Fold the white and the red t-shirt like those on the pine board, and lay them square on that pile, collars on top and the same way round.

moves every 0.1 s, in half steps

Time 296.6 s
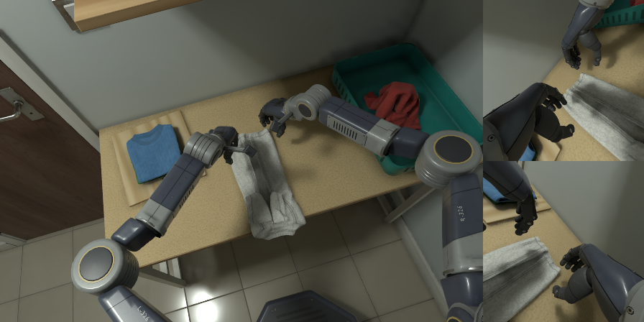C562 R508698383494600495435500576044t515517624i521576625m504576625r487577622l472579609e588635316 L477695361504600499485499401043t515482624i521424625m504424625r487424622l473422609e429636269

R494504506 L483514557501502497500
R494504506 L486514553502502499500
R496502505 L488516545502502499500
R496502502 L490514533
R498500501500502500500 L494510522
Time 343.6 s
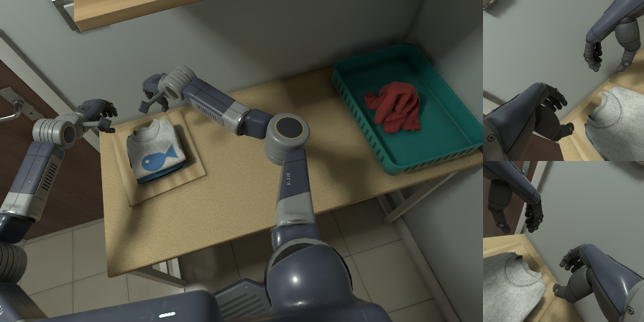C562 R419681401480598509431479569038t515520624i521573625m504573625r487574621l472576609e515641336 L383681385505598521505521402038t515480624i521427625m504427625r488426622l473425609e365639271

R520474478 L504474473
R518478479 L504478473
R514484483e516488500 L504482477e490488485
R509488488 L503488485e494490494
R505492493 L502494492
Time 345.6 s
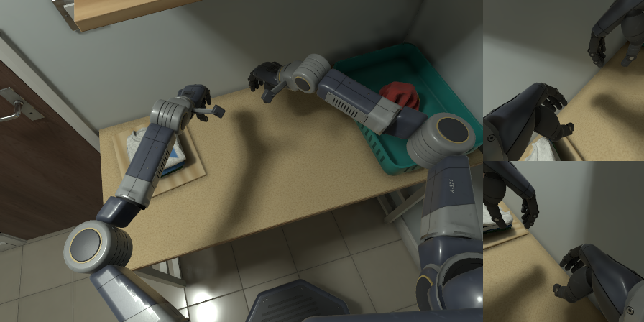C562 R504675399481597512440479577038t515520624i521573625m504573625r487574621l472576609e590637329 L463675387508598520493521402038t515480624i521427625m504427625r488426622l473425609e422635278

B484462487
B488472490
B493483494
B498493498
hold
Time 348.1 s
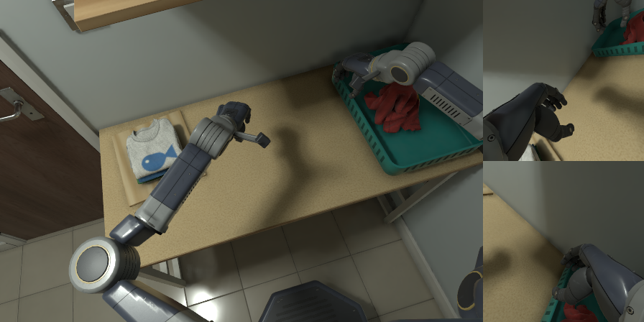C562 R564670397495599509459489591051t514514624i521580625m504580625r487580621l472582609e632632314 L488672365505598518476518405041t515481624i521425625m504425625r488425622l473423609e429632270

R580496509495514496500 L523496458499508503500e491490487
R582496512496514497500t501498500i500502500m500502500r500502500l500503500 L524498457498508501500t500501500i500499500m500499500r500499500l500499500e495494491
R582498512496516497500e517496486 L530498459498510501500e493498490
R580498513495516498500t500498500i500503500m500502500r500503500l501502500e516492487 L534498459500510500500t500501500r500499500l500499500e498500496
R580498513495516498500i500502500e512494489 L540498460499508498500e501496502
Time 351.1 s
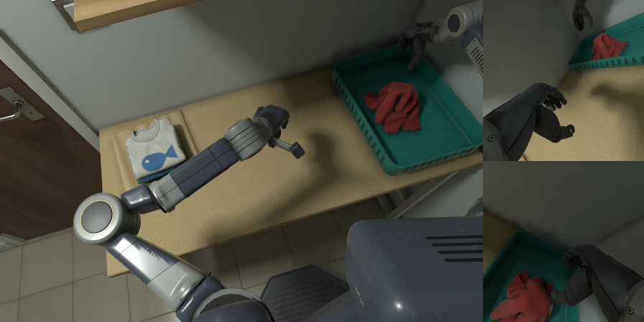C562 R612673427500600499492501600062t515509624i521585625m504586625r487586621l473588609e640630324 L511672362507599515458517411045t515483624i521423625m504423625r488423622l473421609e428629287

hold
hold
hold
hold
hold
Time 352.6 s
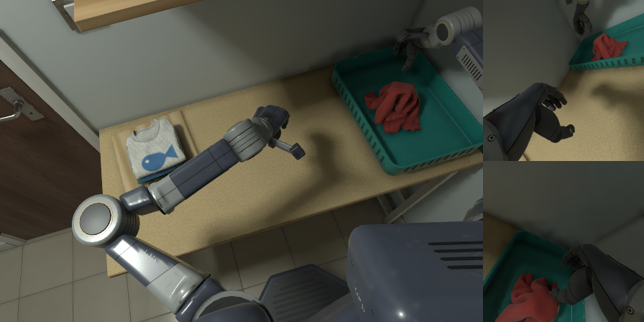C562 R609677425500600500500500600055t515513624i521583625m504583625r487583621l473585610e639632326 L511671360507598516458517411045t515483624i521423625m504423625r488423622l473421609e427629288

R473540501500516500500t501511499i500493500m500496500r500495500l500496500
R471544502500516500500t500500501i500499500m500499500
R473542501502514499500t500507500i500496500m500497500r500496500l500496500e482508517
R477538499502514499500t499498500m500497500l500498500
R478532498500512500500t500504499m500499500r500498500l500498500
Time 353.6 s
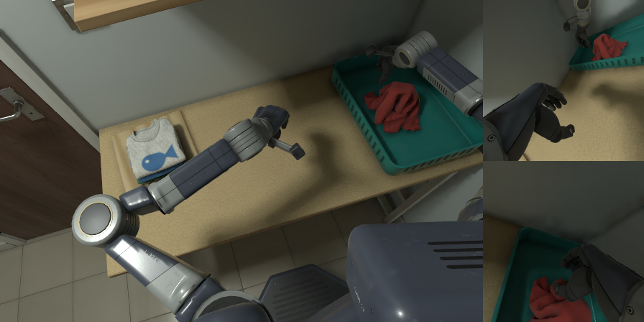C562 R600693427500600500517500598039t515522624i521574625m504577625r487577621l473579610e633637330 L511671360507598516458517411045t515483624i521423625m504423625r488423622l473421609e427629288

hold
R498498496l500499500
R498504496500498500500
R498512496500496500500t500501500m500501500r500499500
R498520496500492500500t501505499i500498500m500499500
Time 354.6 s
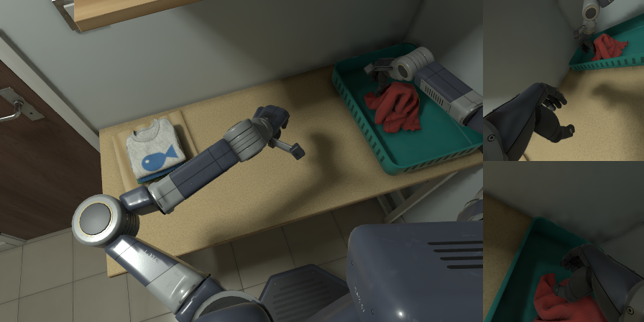C562 R600706426500600500501500600038t515522624i521574625m504575626r487575621l472577609e634643329 L511671360507598516458517411045t515483624i521423625m504423625r488423622l473421609e427629288

R500540496500488500500t500499500
R498538496500492500500
R499536498500494500500
R498530496
R498522496
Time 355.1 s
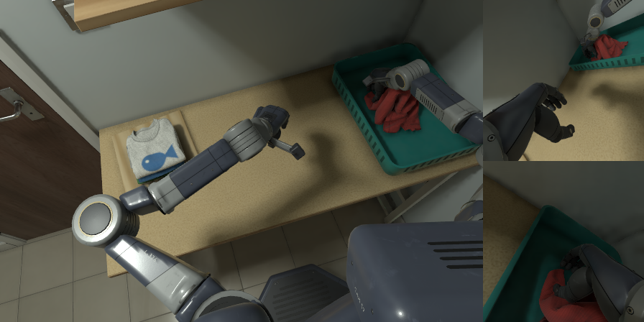C562 R599716426500600500495500600039t515520624i521574625m504574625r487574621l472576609e633650328 L511671360507598516458517411045t515483624i521423625m504423625r488423622l473421609e427629288

R499516498
hold
hold
R501506497t501501500r500495500l500495500
Rt501511498i500495499m500497499
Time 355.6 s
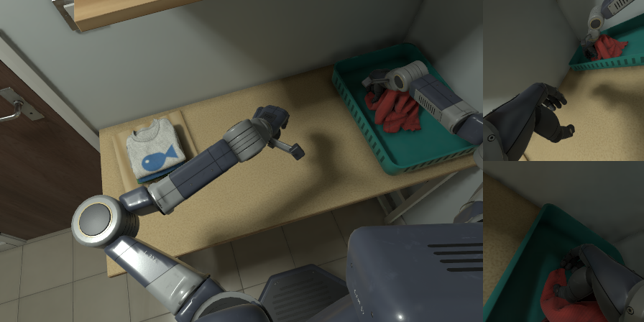C562 R599717426500600500495500600038t514520624i521574625m504574625r487572621l472574610e632651329 L510671360507598516458518411045t515483624i521423625m504423625r488423622l473421609e427629288

R500506496t502521496i500490499m500495499
Rt503526493i500488498m500493499
Rt502520494m500494499r500498500l500497500
Rt501507499m500495500r500495500l500495500
Rt499496503i500500501r500494500l500494500
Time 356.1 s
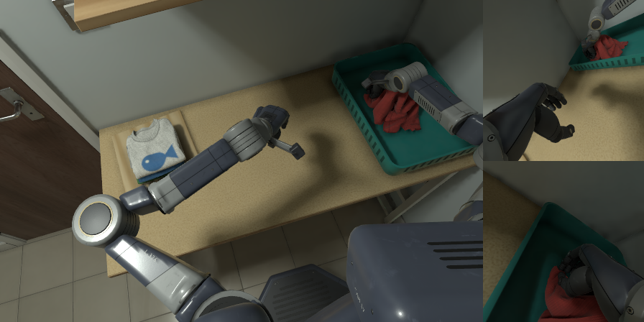C562 R599718426500600500495500600005t516544618i521562623m504566624r487568621l472569610e632652328 L511671360507598516458517411045t515483624i521423625m504423625r488423622l473421609e427629288

Rt499492504i500501501m500499501r500495500l500495500
Rt499491503i500502501r500498500l500498500
Rt499489503i500503501m500502501r500502500l500502500
Rt499486503i500506501m500504500r500506500l500506500
Rt499486503m500504501r500506500l500506500
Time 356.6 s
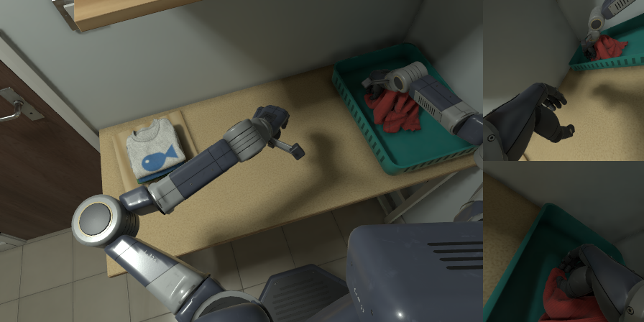C562 R599717426500600500495500600015t516536622i521565625m504567625r487566621l472567610e632651328 L510671360507598516458517411045t515483624i521423625m504423625r488423622l473421609e427629288

Rt499485503
Rt500486503
Rt500493502i500499500m500498500r500499500l500499500
R502504495t500494502
Rt500499500i500501500m500499499r500494500l500495500
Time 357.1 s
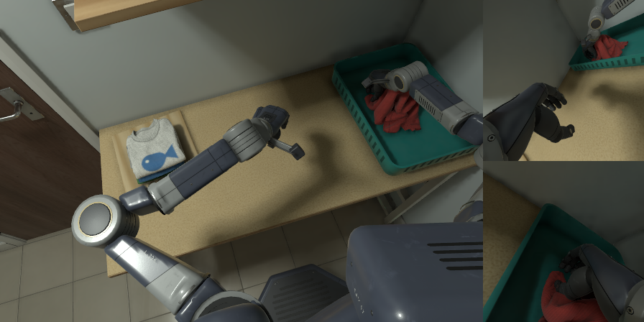C562 R599717426500600500495500600025t515528624i521568625m504568625r487568621l472570610e632651328 L510671360507598516458518411045t515483624i521423625m504423625r488423622l473421609e427629288

Rt500506499i500498500m500498499l500495500
Rt499500500m500498500r500498500l500498500
R500504496t500504499r500498500l501498500
Rt501513496i500493498m500496499
Rt502521493i499490497m500494498r500498500l500497500
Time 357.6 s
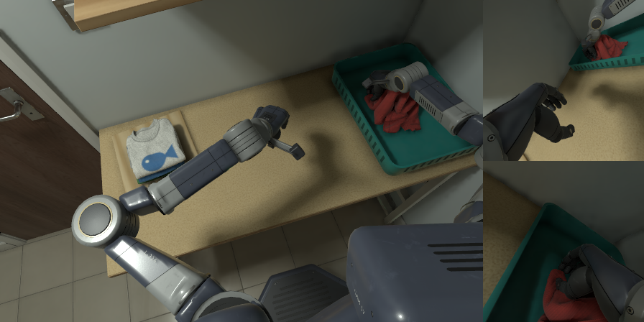C562 R599717425500600500495500600018t515533623i521565625m504565625r487564622l473566610e632651328 L510671360507598516458518411045t515483624i521423625m504423625r488423622l473421609e427629288

Ri499490497r500498500
Rt501513495i500493498m500496499r500498500l500498500
Rt501508498m500497500r500497500l500498500
R500498496t501509497i500493499m500497500l500498500
Rt501509496i499492498m500497499r500498500l500497500
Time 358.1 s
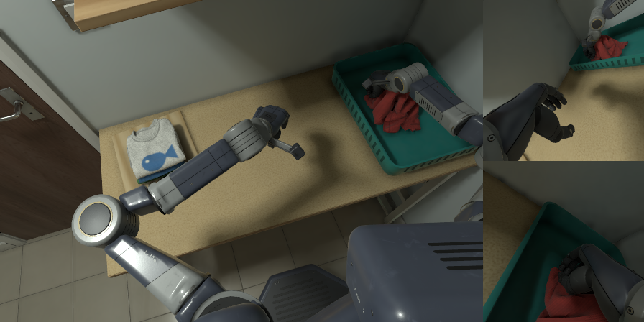C562 R600718425500600500495500600000t516546620i521560624m504558624r487560622l472562610e633652328 L511671360507598516458517411045t515483624i521423625m504423625r488423622l473421609e427629288

Rt501510496i499490497m500496499r500497500l500497500
R498500496t501511496l500497500
Ri500490497
Rt502511495i500489497m500497499r500498500l500498500
R500500496t502511495m500496499
Rt502512495i499488496r500498500l500498500
hold
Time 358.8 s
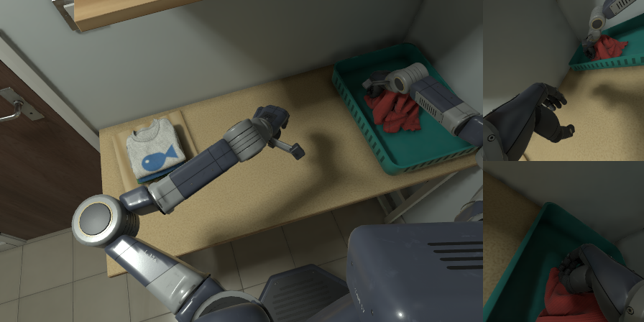C562 R599717425500600500495500600000t516547620i521560625m504556624r487556622l472558610e633652328 L511671360507598516458517411045t515483624i521423625m504423625r488423622l473421609e427629288

Rt502513494i499487496m500496499r500498500
Rl501499500
Rm501495498
Rt502514494i500486495r500499500l500498500
hold
Rm500495498r500499500
hold
Rt502514493
Rr500499500
R498498496
R498496496
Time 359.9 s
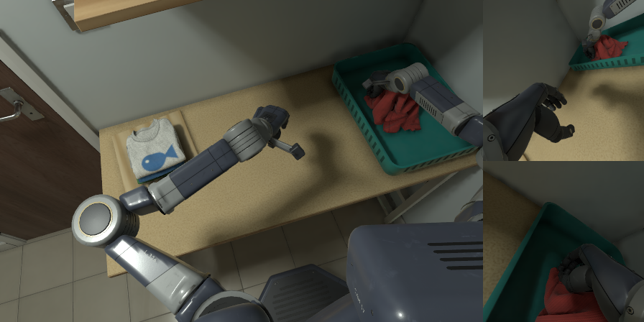C562 R600717425500600500495500600000t516547621i522560625m504556624r487553622l472555610e633651328 L511671360507598516458517411045t515483624i521423625m504423625r488423622l473421609e427629288

R499492498
R499486498
R499482498
R499480498e498486505
R499480498
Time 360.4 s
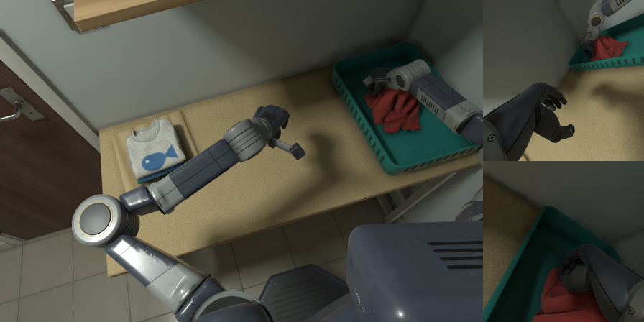C562 R599714425500600500495500600000t516548621i522559625m504555624r487553622l472555610e633649328 L511671360507598516458517411045t515483624i521423625m504423625r488423622l473421609e427629288

R499482498
R499484498
R499484498m500495498
R499488498
R499492498
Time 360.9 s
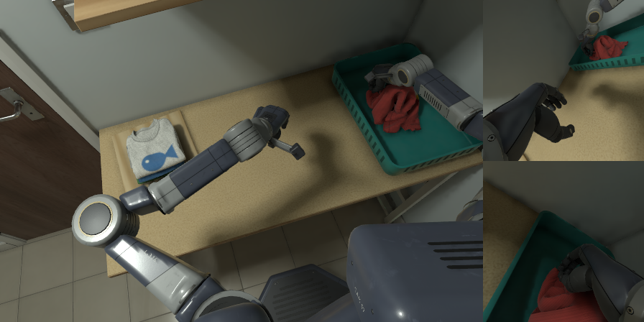C562 R599710425500600500495500600000t516548621i522559625m504555624r487553622l472555610e634647328 L511671360507598516458517411045t515483624i521423625m504423625r488423622l473421609e427629288

R499494498
hold
hold
Rm501495498l501499500
R499498498
R499500503
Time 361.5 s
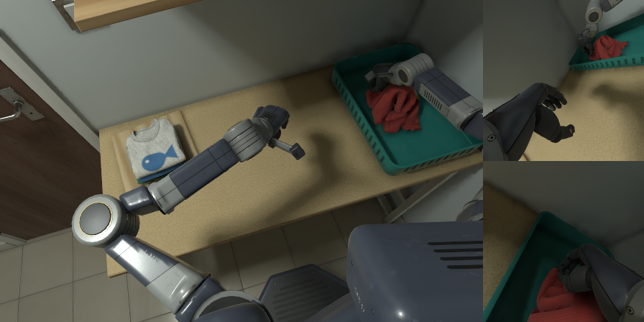C562 R599710425500600500495500600000t516547621i522559625m504555624r487553622l473554610e634647328 L511671360507598516458517411045t515483624i521423625m504423625r488423622l473421609e427629288

R499502507i499486495
R498504513t502515493
R498508517
R500512521i498486495
R500514525r500499500
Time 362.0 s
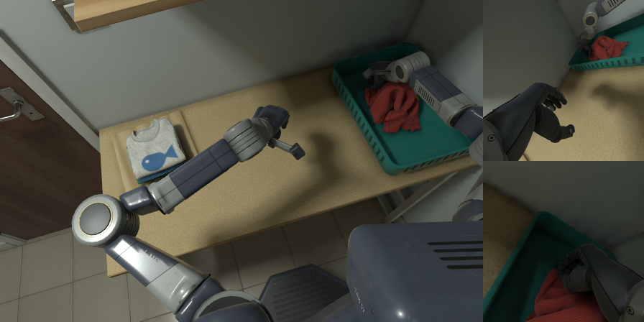C562 R600713431500600499495501600000t516547621i522559625m504555625r487552622l473554610e629649331 L511671360507598516458517411045t515483624i521423625m504423625r488423622l473421609e427629288

R500514530m500494498
R499516528
R498516522i499486495l500499500
R500510512
R500502504t501510496i499489496m500497498r500501500l499501500
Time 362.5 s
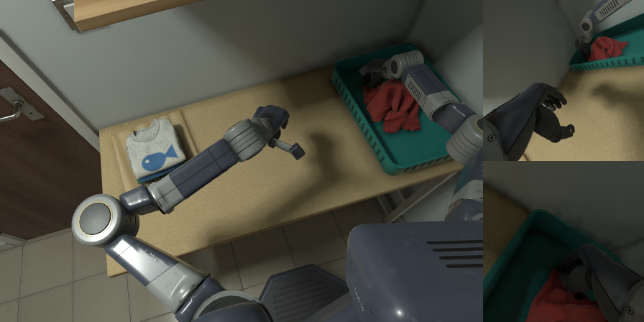C562 R599717437500600499495501600000t516547621i522558626m504554625r487552622l473553610e620652336 L510671360507598516458517411045t515483624i521423625m504423625r488423622l473421609e427629288

Rt500497500i499496498m500502499r500506500l500505500
Rt499488503i499501500m500506501r500508500l500507500
R500496496t500486503i500502500m500506501r500508500
Rt500487503l500505500
Rt500493501
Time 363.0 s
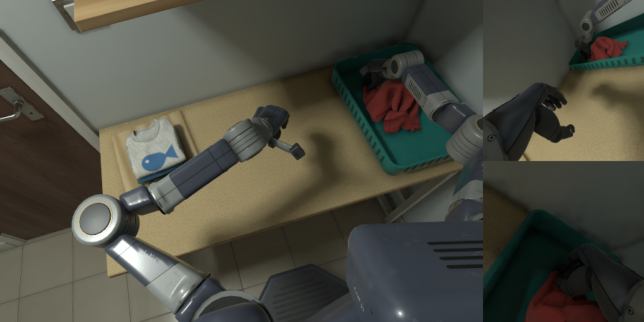C562 R600717437500600500495500600012t515533624i521560626m504560626r487561622l473561610e620652336 L511671360507598516458517411045t515483624i521423625m504423625r488423622l473421609e427629288

hold
Rt500496500i500503500m500502500r500503500l500504500
R498496496t500496500
R498494496t500494500i500504500m500504500r500504500l500504500
R500492496t500494500i500503500m500504500r500503500l500503500
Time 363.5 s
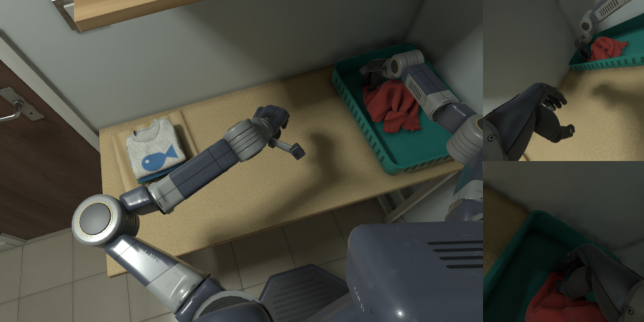C562 R600716437500600500495500600021t515528624i521564626m504563626r487564622l472566610e620652336 L511671360507598516458517411045t515483624i521423625m504423625r488423622l473421609e427629288

R500490496t500497500i500504500m500504500r500504500l500504500
R499488494t500498500i500504500m500504500r500504500l500504500
R500486491t500499500i500504500m500504500r500504500l500504500
R500484491t500497500i500504500m500504500r500504500l500504500
R499484489i500503500m500503500r500503500l500504500
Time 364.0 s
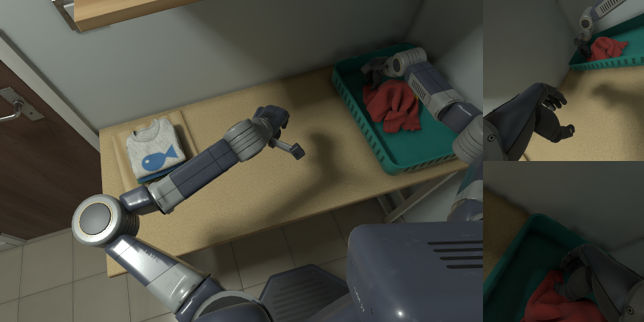C562 R600713436500600500495500600031t515524624i521570626m504570626r487570622l472572610e622650335 L511671360507598516458517411045t515483624i521423625m504423625r488423622l473421609e427629288

R499482489t500496500i500504500m500504500r500504500l500505500e507488501
R499478489e509484500
R499478489t500496500i500504500m500504500r500504500l500504499
R499482489
R498486492t500496500i500503500m500503500r500503500l500502500
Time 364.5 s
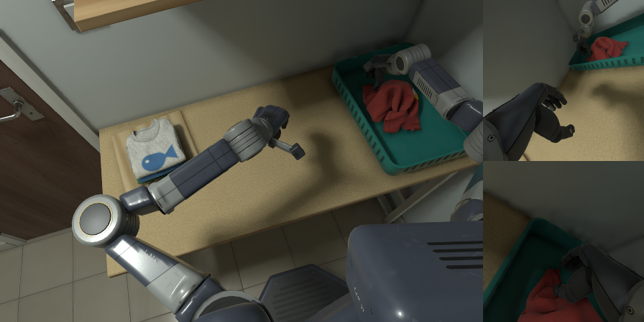C562 R600709434500600500495500600040t515520624i521574626m504574626r487575622l472577609e626647334 L511671360507598516458517411045t515483624i521423625m504423625r488423622l473421609e427629288

R499490494
R500492496l500501500
hold
R499498498
hold
R498498496500502500500
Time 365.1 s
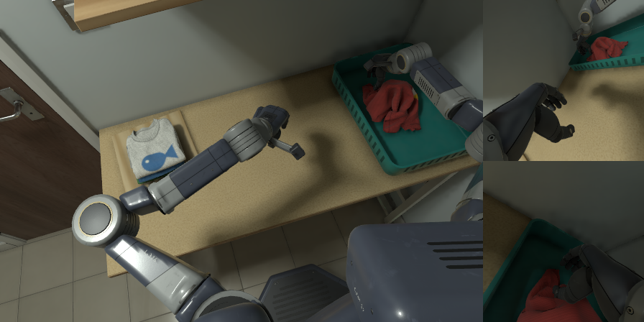C562 R600707434500600500495500600044t515517624i521576626m504576626r487577622l472579609e626647333 L511671360507598516458517411045t515483624i521423625m504423625r488423622l473421609e427629288

R499498498500506500500
R500498500502508499500t500501500l500499500
R500498500502514499500
R500498500502520499500i500499500m500499500r500499500
R501498502502526499500
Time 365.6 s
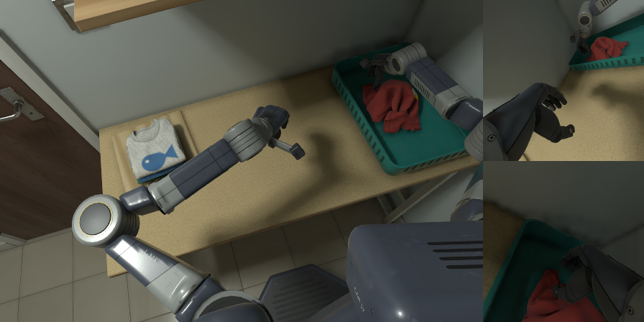C562 R600708434500600501509499600043t515518624i521576626m504576626r487576622l472578609e626646334 L511671360507598516458517411045t515483624i521423625m504423625r488423622l473421609e427629288

R499498503502528499500t500501500
R501498502500528500500
R501498502500530500500i500499500m500499500l500499500e474488514
R500500500502530499500
R500498500502528499500r500499500
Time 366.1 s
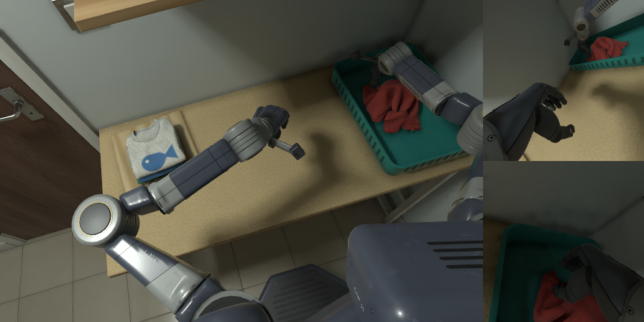C562 R600708436501600501536498593041t515519624i521574626m504574626r487576622l472577609e621643337 L511671360507598516458517411045t515483624i521423625m504423625r488423622l473421609e427629288

R500500500502528499500t500501500
R500500500502530499500i500499500m500499500l500499500
R500502500502530499500
R499502498502528499500r500499500
R499504498500528500500t500501500
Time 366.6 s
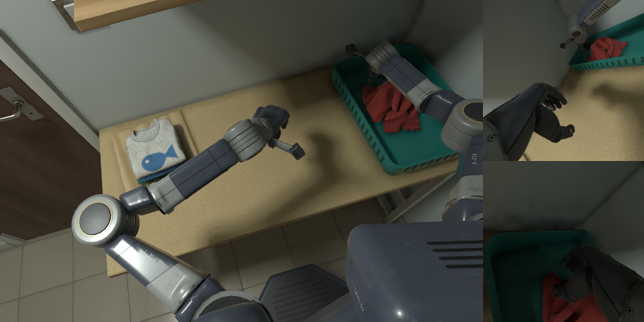C562 R601709436502600502561497579039t515519624i521573626m504573626r487574622l472576609e613643340 L511671360507598516458517411045t515483624i521423625m504423625r488423622l473421609e427629288

R501504497500528500500i500499500l500499500
R499506498501524497500
R499512498501518497500
R500524496500510500500
R500534496
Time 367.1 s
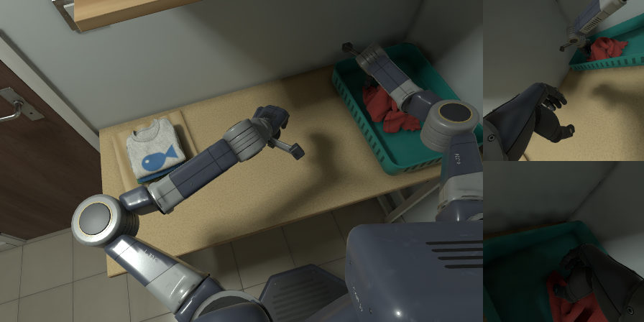C562 R600714437502600502574497567038t515520624i521573626m504573626r487574622l472576609e603646343 L510671360507598516458517411045t515483624i521423625m504423625r488423622l473421609e427629288

R500532496
R501522497
R500510496
Rt501504500i500498500m500497500r500497500l500498500
R500510496t501507499i500495499m500497499r500493500l500493500
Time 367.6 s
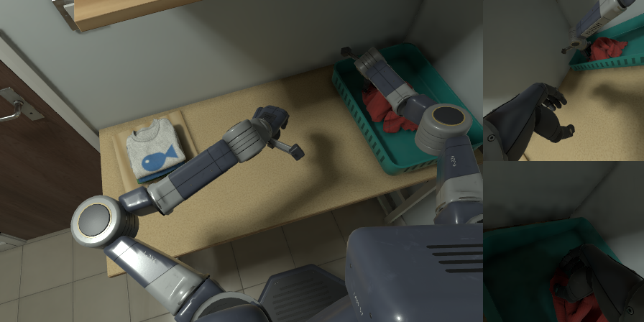C562 R600717436502600502574497568036t514521624i521572626m504572626r487573622l472575609e601649343 L510671360507598516458518411045t515483624i521423625m504423625r488423622l473421609e427629288

Rt502516497i499490498m500495499
Rt503525493i499486497m501493498r500495500l501494500
R500508496t503524493r500497500
Rt502517495i500492498m500494499r500496500l500496500
R500500496t501508498i500494498m500495499r500495500l500496500
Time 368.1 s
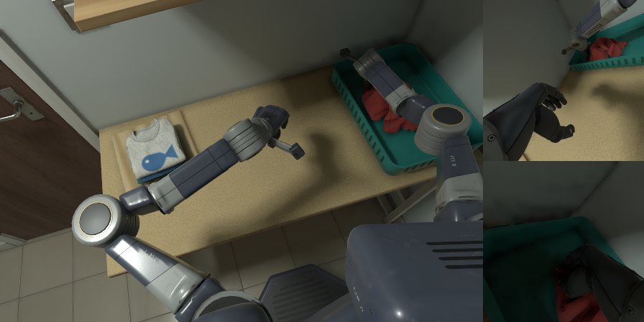C562 R600718436503600502574497568004t516543619i520559623m504564624r487565622l472566609e601649342 L510671360507598516458517411045t515483624i521423625m504423625r488423622l473421609e427629288

R499500494t501507498i500493498m500495499r500495500l500495500
R499500494t501508497i500492498m500495499r500495500l500496500
R499500494i500491498l500496500
R496500493t501509497m500496500r500497500
Ri499490497r500498500l500497500
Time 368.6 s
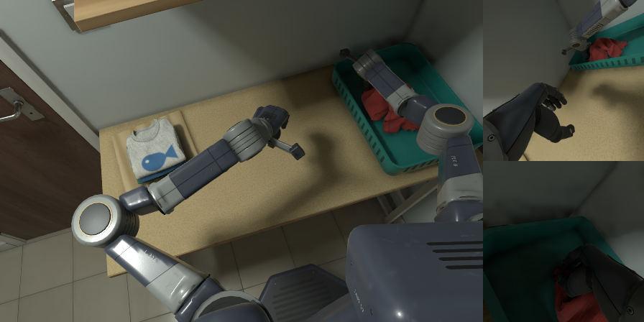C562 R600718436503600502574496568001t517544619i521559624m504560623r487559622l472561609e602649342 L510671360507598516458517411045t515483624i521423625m504423625r488423622l473421609e427629288

R496502493t501511496i499489496m500496499r500497500
Rm500495499l500497500
R496502493t501511496i500488497r500497500
Ri500488496
Rt501512495i500487496m500495498l500498500
Rt501513494i499486495m500494498r500498500
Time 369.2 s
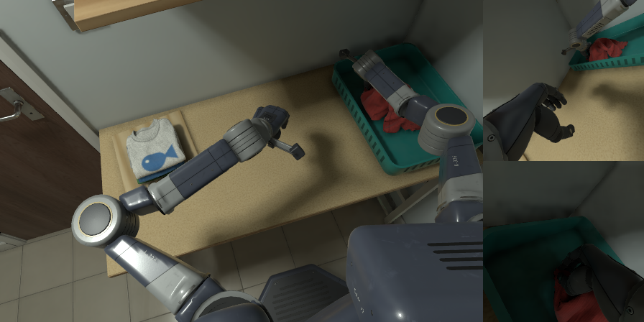C562 R599717435503600502574496568000t517544620i521559625m504558624r487555622l472557609e603649342 L511671360507598516458518411045t515483624i521423625m504423625r488423622l473421609e427629288

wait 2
R496504493t501514494l501499500
Ri500486495
Rm501494498r500499500
Rt501515494i500485495l500499500
hold
Rr500499499l500499500
R497502495t501516493i498485494m500493497r500498499l500498500
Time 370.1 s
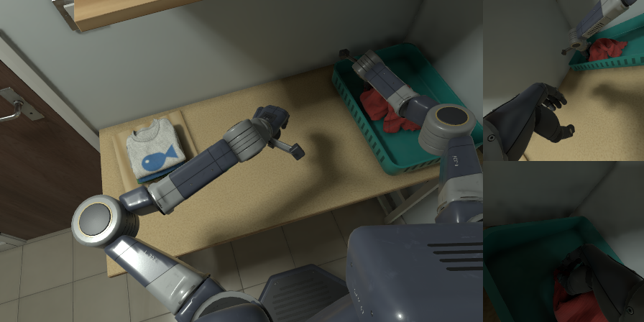C562 R599717435503600503574496568000t517544621i522558626m504557625r487553622l472555609e603649342 L510671360507598516458518411045t515483624i521423625m504423625r488423622l473421609e427629288

R497498495e496494502
R500492496e500490500
R502486495i500484494
R499480494
R499478494
